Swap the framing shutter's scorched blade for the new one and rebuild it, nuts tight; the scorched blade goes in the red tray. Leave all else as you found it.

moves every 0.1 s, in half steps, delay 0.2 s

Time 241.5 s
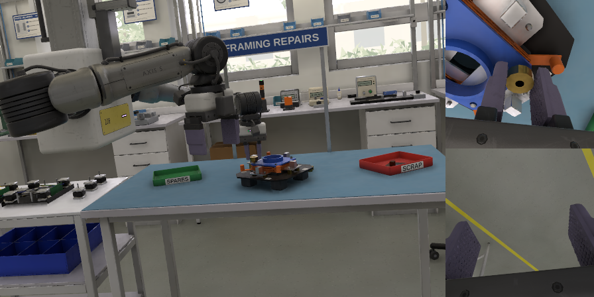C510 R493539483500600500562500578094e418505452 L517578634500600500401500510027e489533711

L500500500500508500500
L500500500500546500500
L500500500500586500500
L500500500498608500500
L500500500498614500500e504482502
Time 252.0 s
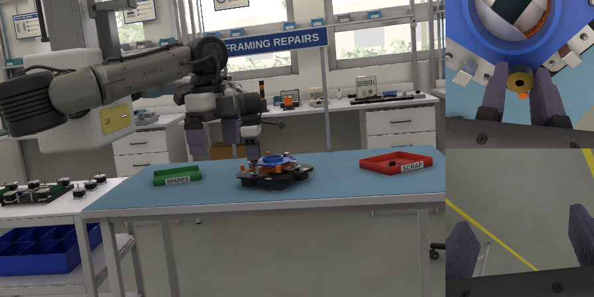C510 R493539483500600500562500578094e418505452 L517578634500600500468500405026e492519711

L498500500500608500500
L498500500500568500500
hold
L500500498500504500500
hold
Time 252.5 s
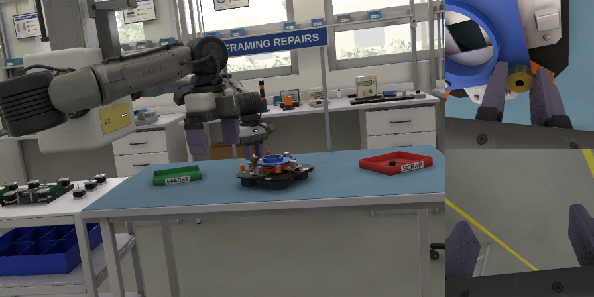C510 R493539483500600500562500578094e418505452 L517578634500600500409500459026e493516711

hold
L498500500500500500510
L498500500500500500508
hold
hold
L500500500
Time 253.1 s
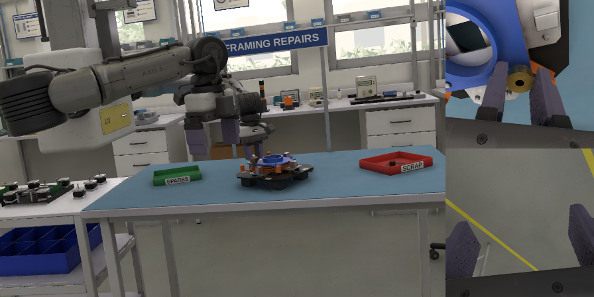C510 R493539483500600500562500578094e418505452 L517578634500600500409500460026e493516711

hold
L502500500500492500500
L500500500500454500500
L500500500500412502500
L500500500500390500500e498508502
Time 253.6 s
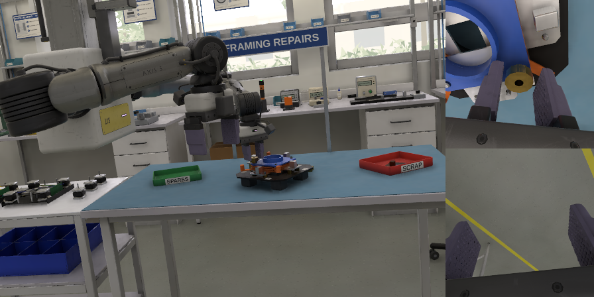C510 R493539483500600500562500578094e418505452 L517578634500600500409500458034e493516711

L500500500500386500500
L500500500500386500500
L500500500500386500500e498506502
L500500500500386500500
L500498500500388500500
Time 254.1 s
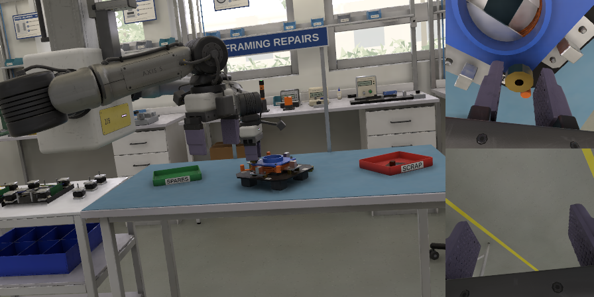C510 R493539483500600500562500578094e418505452 L517578634500600500478500402034e492519711

L500500500500386500500
L500500500500386500500
L500500500500386502500e500504498
L500500500500386502500
L500500500500386500500
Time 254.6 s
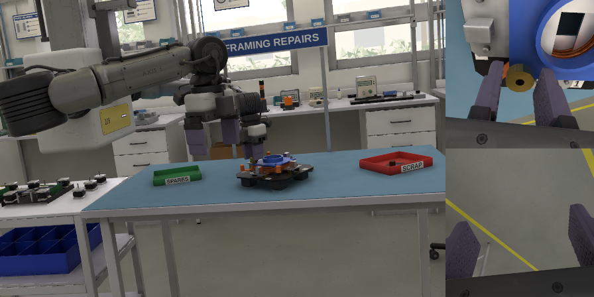C510 R493539483500600500562500578094e418505452 L517578634500600500572500431034e491522711

L500500500502386500500
L500500500500386500500
L500500500500386500500
L500500500500386500500e498506500
L500500500500386500500
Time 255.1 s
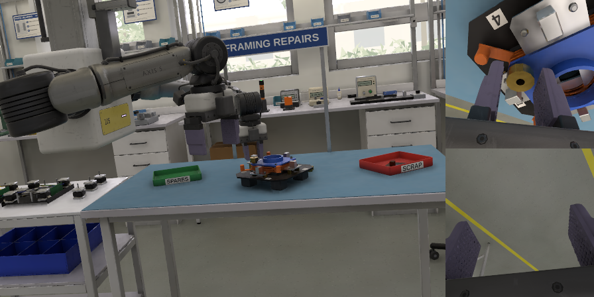C510 R493539483500600500562500578094e418505452 L517578634500600500596500526034e491524711

L500500500500386500500
L500500500500386502500
L500500500500388500500
L500500500500386500500e498508500
L500500500500386500500
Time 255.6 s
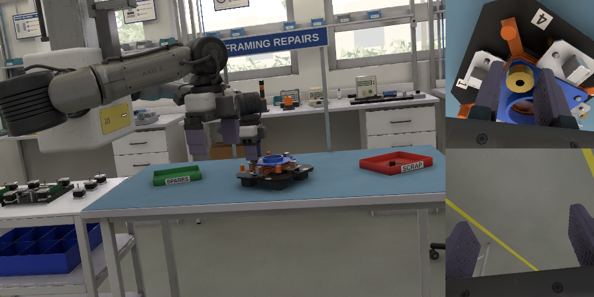C510 R493539483500600500562500578094e418505452 L517578634500600500527500596034e490527711

L500500500500388500500
L500500500500388500500
L500498498500386500500e498510498
L500500500500386500500
L500500500500394500500
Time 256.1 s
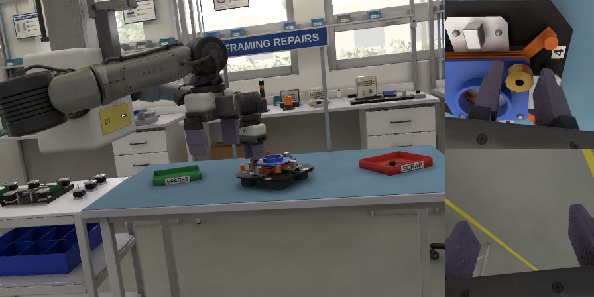C510 R493539483500600500562500578094e418505452 L517578634500600500432500573034e489531711

L500500500500432500500
L500500500500474500500
hold
L500500500500500500500
hold
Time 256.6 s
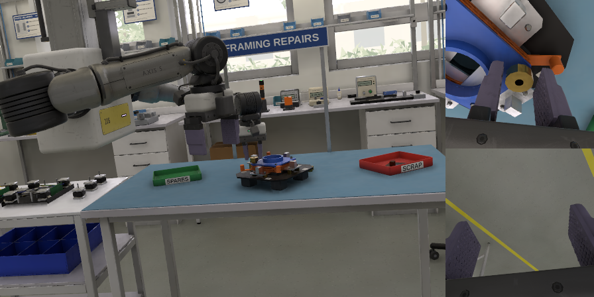C510 R493539483500600500562500578094e418505452 L517578634500600500401500510034e488533711

hold
hold
L502500502500500500466
hold
hold
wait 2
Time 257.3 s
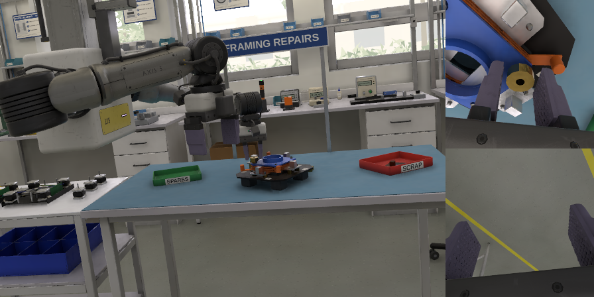C510 R493539483500600500562500578094e418505452 L517578635500600500401500510034e488533711

hold
L500500500500508500500
L500500500500546500500
L500500500500588500500e504484504
L500500500500608500500
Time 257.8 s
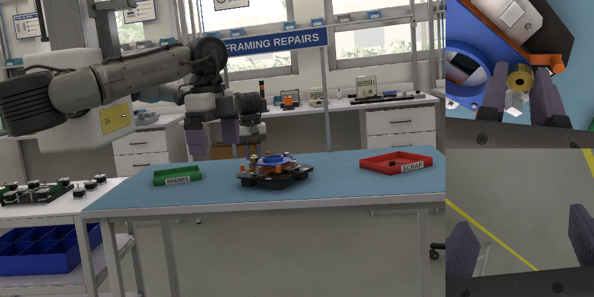C510 R493539483500600500562500578094e418505452 L517578635500600500401500516026e488533711

L500500500500614500500
L500500500500614500500
L500500500500614500500
L500500500498614500500e504482502
L500500500498614500500
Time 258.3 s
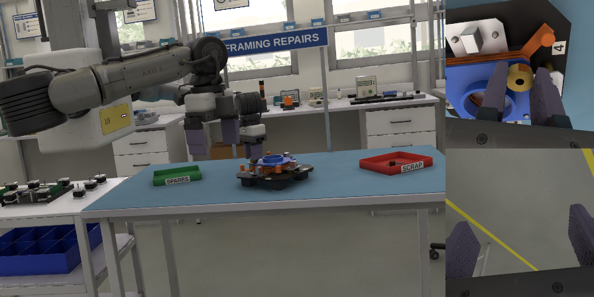C510 R493539483500600500562500578094e418505452 L517578634500600500458500591026e489530711

L500500500500614500500
L500500500500612500500
L500500500498614500500
L500500500498614500500e502484504
L500500500500614500500
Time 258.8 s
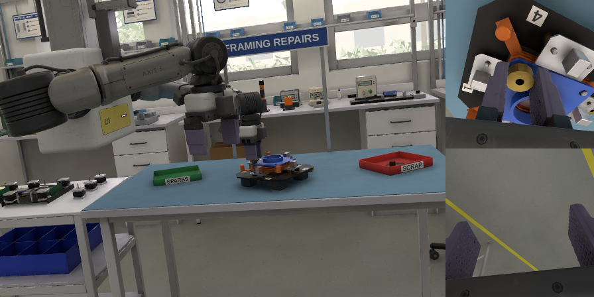C510 R493539483500600500562500578094e418505452 L517578634500600500556500583026e490527711

L500500500500614500500
L500500500500614500500
L500500500500614500500
L500500502500614500500e504484498
L500500500500614500500
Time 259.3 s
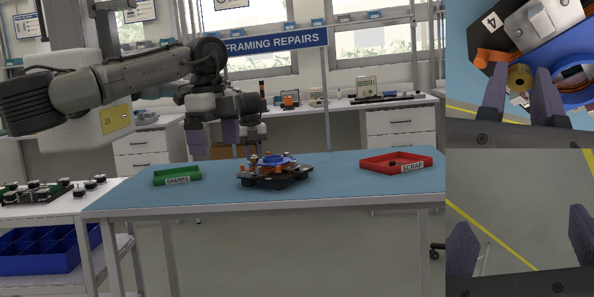C510 R493539483500600500562500578094e418505452 L517578634500600500600500495026e491524711

L500500500500614500500
L500500500500614500500
L500500500500614500500
L500500500500614500500e502488502
L500500500498614500500
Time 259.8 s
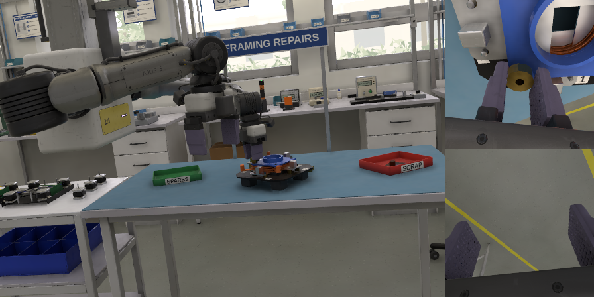C510 R493539483500600500562500578094e418505452 L517578634500600500547500412026e492521711

L500500500498614500500
L500500500500614500500e502486502
L500500500498614500500
L500500500498614500500
L500500500498606500500
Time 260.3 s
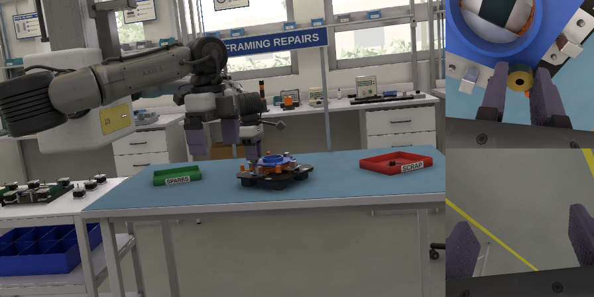C510 R493539483500600500562500578094e418505452 L517578634500600500448500414026e492518711

L500500500500568500500
L500500500500526500500
hold
hold
L500500500500500500510
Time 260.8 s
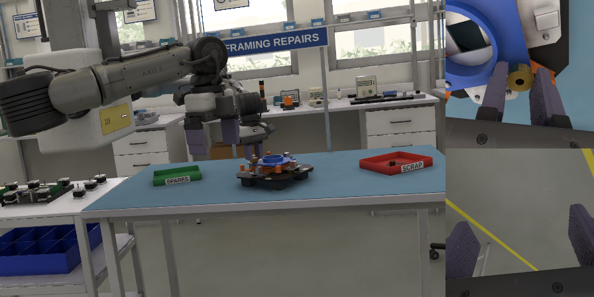C510 R493539483500600500562500578094e418505452 L517578635500600500409500459026e493517711

L500500500500500500508
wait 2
L500500500500492500500
L500500500500456500500e500498500
L500500500500418500500
L500500500500396500500
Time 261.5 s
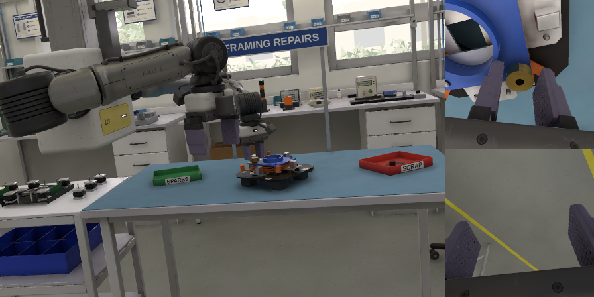C510 R493539483500600500562500578094e418505452 L517578634500600500411500455034e493517711

L500500500500392500500
L500498500500392500500e500504498
L500500500500392500500
L502500500500392500500
L500500500500390500500
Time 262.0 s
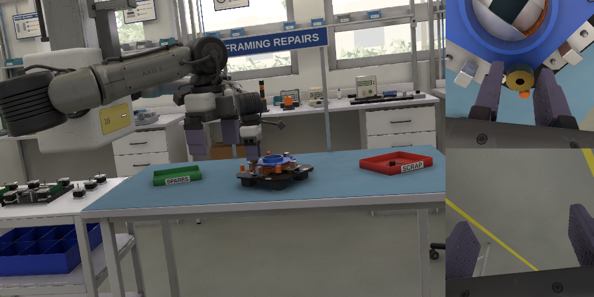C510 R493539483500600500562500578094e418505452 L517578635500600500483500401034e492518711

L500500500500390500500
L500500500500392500500e498506502
L500500500500392502500
L500498500500392500500
L500500500500392500500
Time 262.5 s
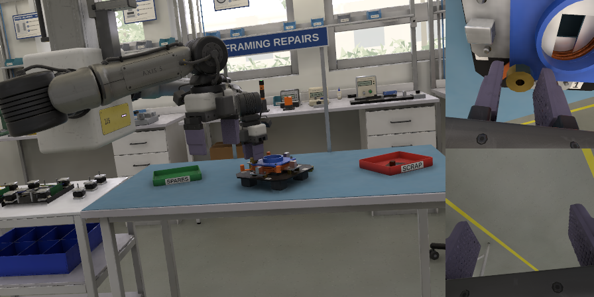C510 R493539483500600500562500578094e418505452 L517578635500600500573500431034e492521711

L500500500500392500500
L500500500500390500500e500504498
L500500500500398500500
L500500500500434500500
hold
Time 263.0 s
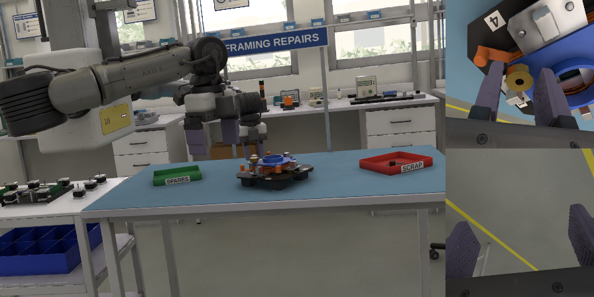C510 R493539483500600500562500578094e418505452 L517578635500600500598500522034e491524712

hold
hold
hold
L500498498500500502466
hold
L500500500500500500500
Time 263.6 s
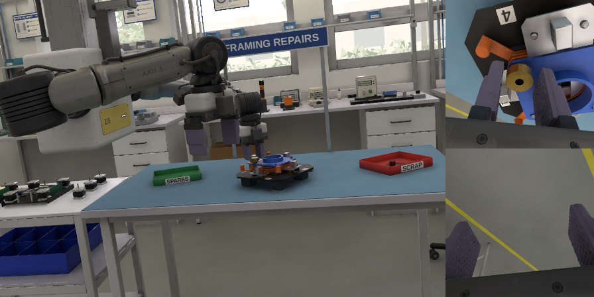C510 R493539483500600500562500578094e418505452 L517578635500600500591500540034e491524712

hold
hold
L500500500
L500500500500508500500
L500500500500546500500
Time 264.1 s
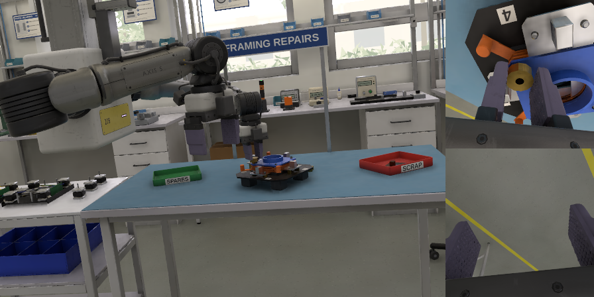C510 R493539483500600500562500578094e418505452 L517578634500600500591500541026e491524711

L500500500500588500500
L500500500500610500500
L500500500500614500500
L500500500500616500500e504484500
L500500500498616500500
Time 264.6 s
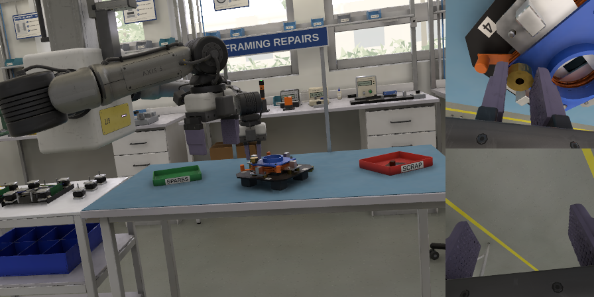C510 R493539483500600500562500578094e418505452 L517578634500600500598500479026e491523711

L500500500498616500500
L500500500500614500500
L500500500500616498500
L500500500498612500500e502486500
L500500500498592500500
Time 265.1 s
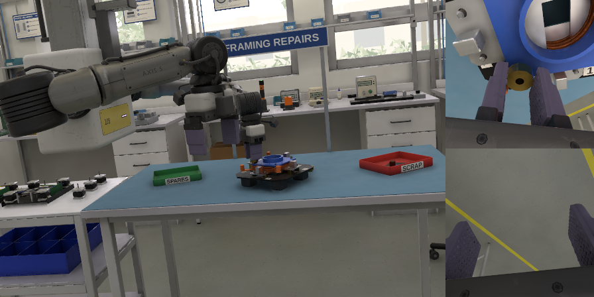C510 R493539483500600500562500578094e418505452 L517578634499600500532501405026e492520711

L500500500498568500500
L500500500500538500500
L500500500500516500500
hold
hold
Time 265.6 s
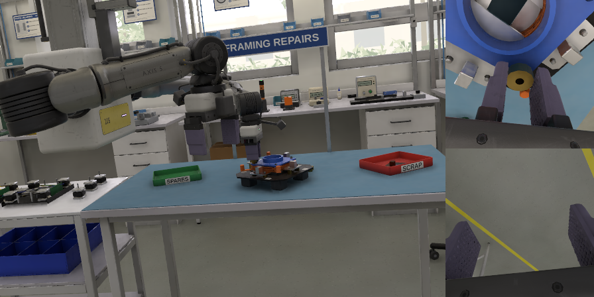C510 R493539483500600500562500578094e418505452 L517578634499600500471500404026e492518711

L500500500500502500515
hold
hold
hold
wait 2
L502496500500498500506
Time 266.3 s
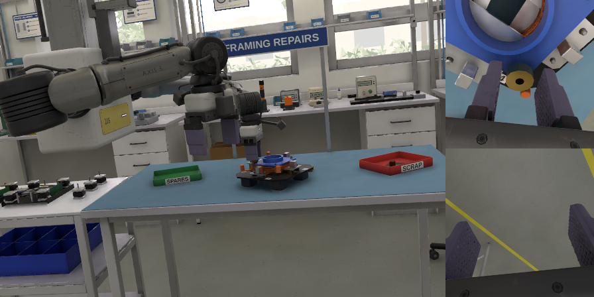C510 R493539483500600500562500578094e418505452 L517578634500600500470500405041e492518711

L508478504500484500500
L520460512500466500500
L537466525500436500500
L551484533500410500500
L557500535500396500500e496498506
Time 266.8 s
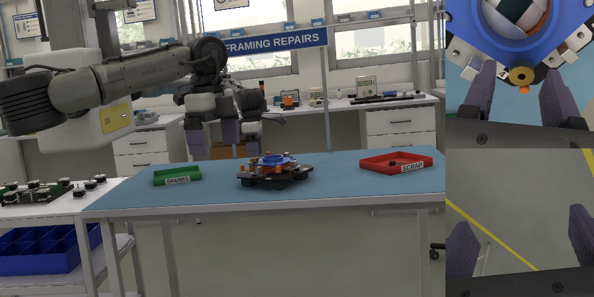C510 R493539483500600500562500578094e418505452 L519574635499600500481500402047e492517712

L559506535500394500500e498498504
L559508537500394500500e498504502
L559510539502392500500e500508498
L557512537502392500500e502506496
L559512535500392500500e504504494
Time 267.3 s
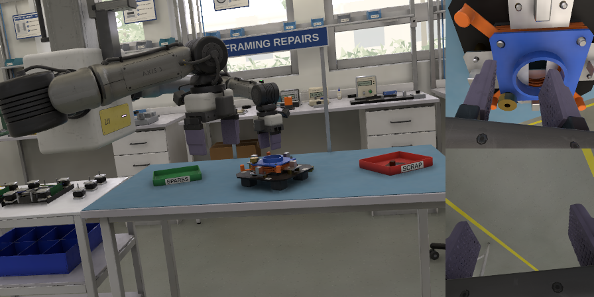C510 R493539483500600500562500578094e418505452 L534573645499600500565500424047e491516714

L559510537500394500500
L559508537502394498500
L559514537502394500500
L557520535500396500500
L553534533500402500500
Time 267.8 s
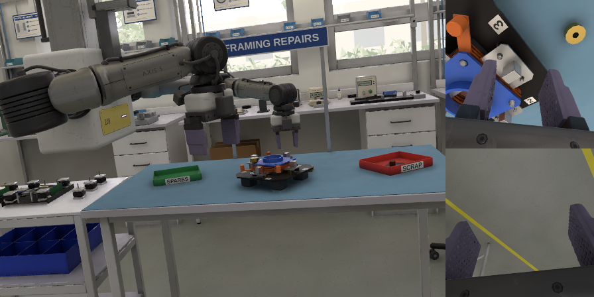C510 R493539483500600500562500578094e418505452 L549576655499600500599501512047e492518712

L547548529500412498500e513516476
L530556521500442498500e510516480
L514548510500472498500e506518486
L504530504502490500500e500518492
L502510500e502508494
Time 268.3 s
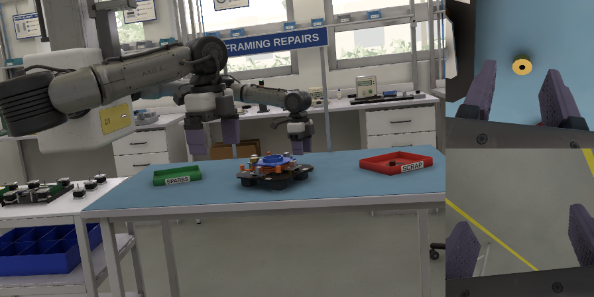C510 R493539483500600500562500578094e418505452 L562585662500600500561501579047e495523706

hold
hold
hold
L498500500
L506510494
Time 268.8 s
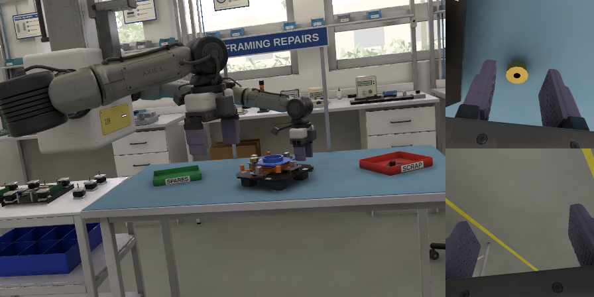C510 R493539483500600500562500578094e418505452 L563589663500600500557500582047e495525705

L520528486
L524540483
L516540486
L506528496
hold
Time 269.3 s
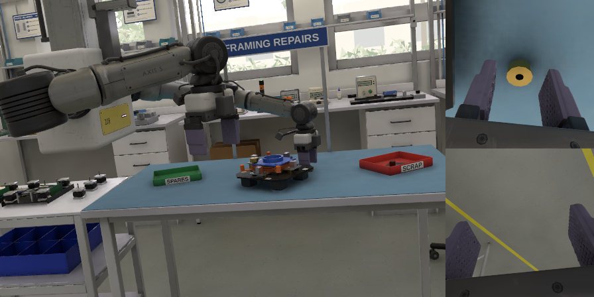C510 R493539482500600500562500578094e418505452 L566595660499600500558500582047e497528700

hold
hold
L500500500498500500460
L500500500498500500460
L500500500500500500460
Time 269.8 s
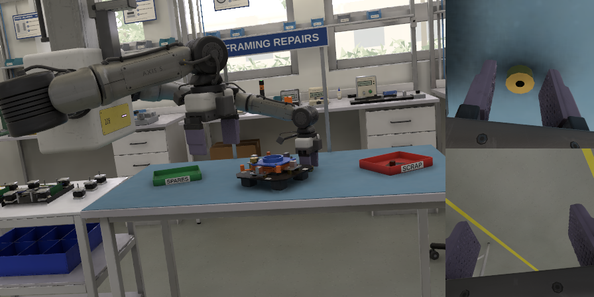C510 R493539483500600500562500578094e418505452 L566598660500600500558500582047e497530698

hold
hold
L500500500500500500460
hold
hold
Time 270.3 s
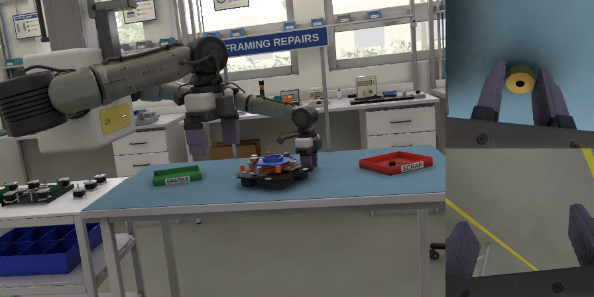C510 R493539483500600500562500578094e418505452 L566598660500600500558500582027e497530698

L500496500
L500488500
L500478500
L500472500
L500476502
L500486502
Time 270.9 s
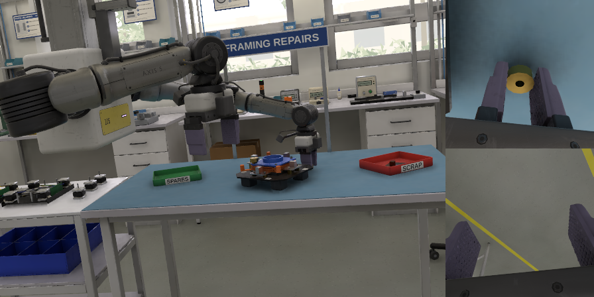C510 R493539483500600500562500578094e418505452 L566595660500600500558500582026e497529699

hold
hold
hold
L496474494500482500500
L490450488500462500500
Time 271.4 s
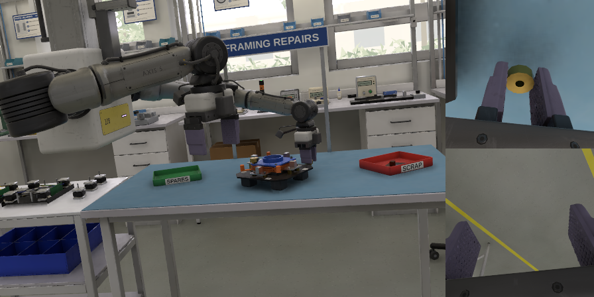C510 R493539483500600500562500578094e418505452 L566592660500600500558500582026e497527700

L484442478500436500500e500470514
L479456472500412500500
L475466465500398502500
L473472463500394502500
L473476463500392500500
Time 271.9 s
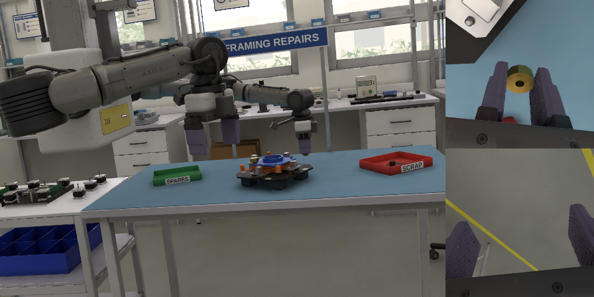C510 R493539483500600500562500578094e418505452 L563581655500600500509500600026e497523702

L475476465500392500500e500492502
L473478465500392502500e502492498
L473476465500392500500e502494498
L473478463500392500500e502500496
L473480465500392500500e502500496
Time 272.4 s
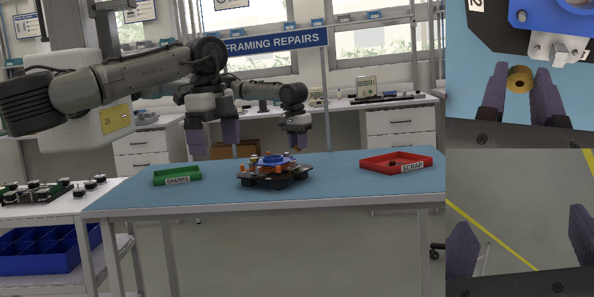C510 R493539483500600500562500578094e418505452 L556575646500600500423500563026e497521703

L475490465498394500500e504504492
L477500469500402500500
L484514478500434502500
L492522488500466500500
L498518496
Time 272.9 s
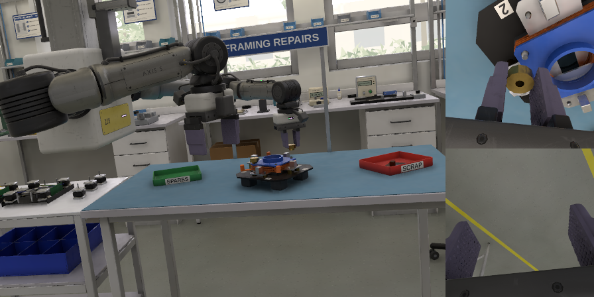C510 R493539483500600500562500578094e418505452 L549572637500600500403500478026e498522701

L498508500500496500500
hold
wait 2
L502502500
L502506500
L500508500
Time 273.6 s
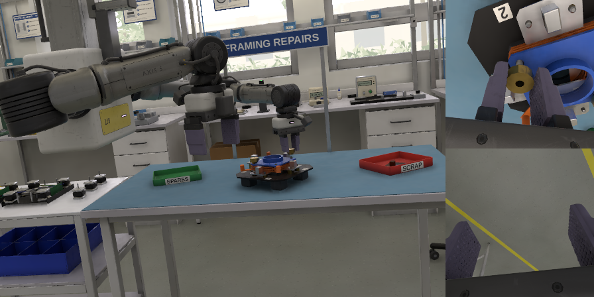C510 R493539483500600500562500578094e418505452 L548575636500600500405500469026e498524700

L500508500
L500508500
L500506500
L500504500
L500504500498508500500
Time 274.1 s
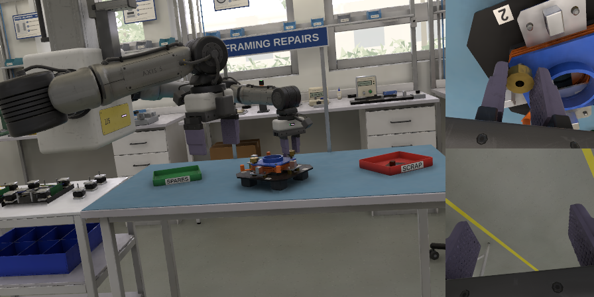C510 R493539483500600500562500578094e418505452 L548577636500600500405500469026e498525700

L500502500498546500500
L500502500500588500500e502492500
L500502500500610500500
L500502500500614500500
L500502500500616500500e502490500
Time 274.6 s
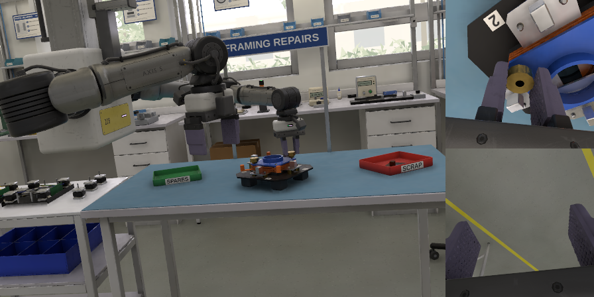C510 R493539483500600500562500578094e418505452 L548578636500600500400500500026e498525700

L500502500500616500500
L500502500500616500500
L500502500500616498500
L500502500500616498500e502490500
L500502500500616500500
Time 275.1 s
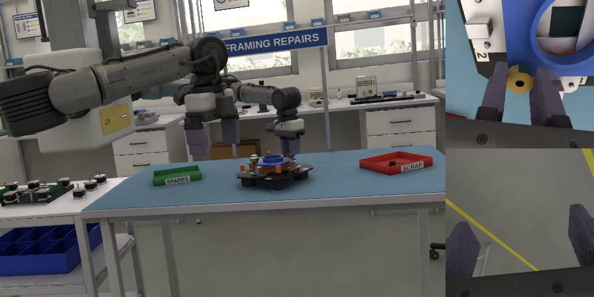C510 R493539483500600500562500578094e418505452 L548578636500600500449500586026e498523700

L500502500500614500500
L498502500500616500500
L498502500500616500500e502490500
L500502502500616500500
L500502502500616500500
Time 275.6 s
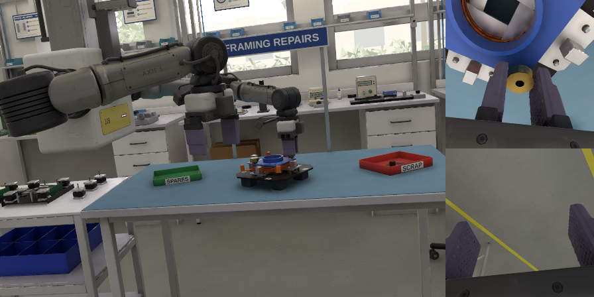C510 R493539483500600500562500578094e418505452 L548578636500600500549500587026e498521700

L500502502500616500500
L500502502500614500500e500490502
L500502502500614500500
L500502502500616500500
L500502502500616500500
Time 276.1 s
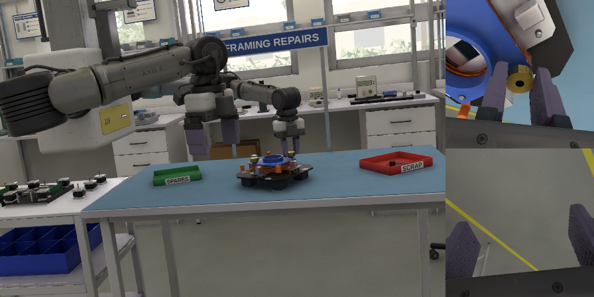C510 R493539483500600500562500578094e418505452 L548578636500600500600500502026e499519700

L500500502500614500500e500492502
L500500502500616500500
L500500502500616500500
L500500500500616500500
L500500500500616500500e500496500
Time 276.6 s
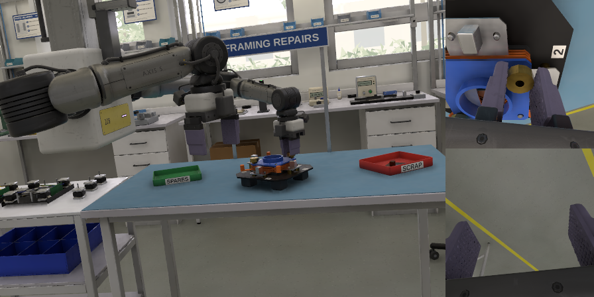C510 R493539483500600500562500578094e418505452 L548578636500600500552500415026e499518700

L500500500498616500500
L500500500498616500500e500490502
L500500500498606500500
L500500500498568500500
L500500500498526500500
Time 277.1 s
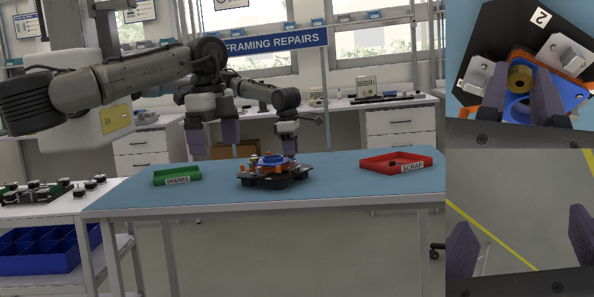C510 R493539483500600500562500578094e418505452 L548578636500600500452500412026e499517700

hold
hold
L500500500500500500510
L500500500500500500508
hold
hold
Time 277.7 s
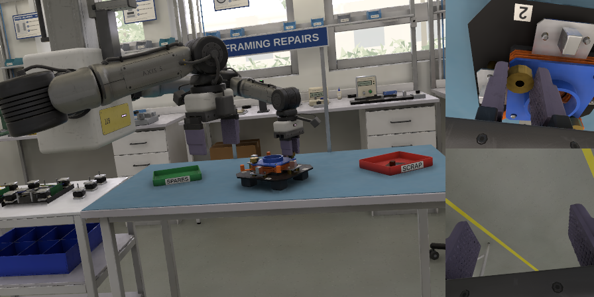C510 R493539483500600500562500578094e418505452 L548578636500600500428500431026e499516700

L500500500500492500500
L500500500500454500500
L500500500500414500500
L500500500500392500500e500500500
L500500500500388500500
